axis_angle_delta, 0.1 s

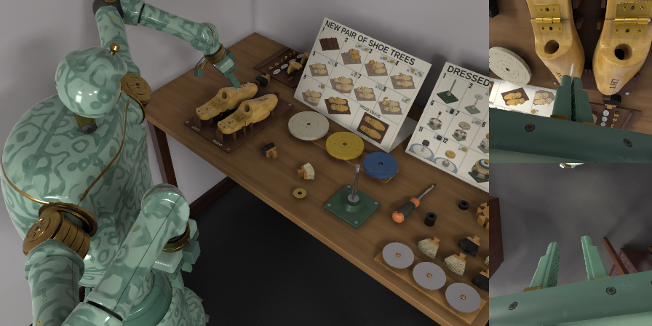R 325 -249 1119, 0 -1 -100, 21 98 -1, 30. L 306 567 998, 40 9 -91, -57 81 -17, 2. Base. Camera 575 -771 1982, -14 69 -71, 99 13 -6

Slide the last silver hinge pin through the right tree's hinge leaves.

right position: 0.0 0.0 0.0; rotation: 0.71 0.68 -0.17 0.1
left position: -0.8 -0.5 -0.5; rotation: -0.49 0.35 0.80 17.5; gripper: 0.0
base: 0.0 0.0 0.0
